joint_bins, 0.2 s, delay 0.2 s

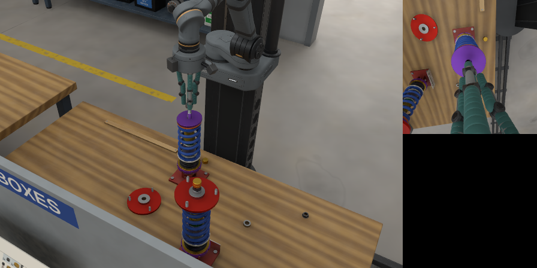R joints -63 70 16 90 -25 88 21, 475 97 364, 0 1 -100, -81 -58 -1, 25. Torso joints 766. Base. Camera 1411 664 1159, -67 -37 -65, -50 87 2

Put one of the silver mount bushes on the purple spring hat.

125 132 132 136 134 113 132 43 128 128 128 128
